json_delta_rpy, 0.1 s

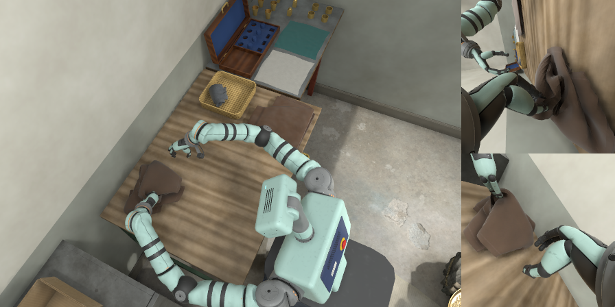R 715 -120 947, 8 3 -100, 92 37 9, 43, tips 12 11 104, 18 68 105, 3 67 105. L 764 92 892, 68 -17 -71, 24 97 0, 1, tips 13 -29 105, 18 -42 106, 5 -43 106. Base. Camera 162 379 2148, 26 -43 -86, -89 -45 -5

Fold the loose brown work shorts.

{"left": {"position": {"x": -1.1, "y": -1.0, "z": 6.2}, "rotation": {"roll": -0.4, "pitch": -0.6, "yaw": -0.1}, "grip": 0.00}}
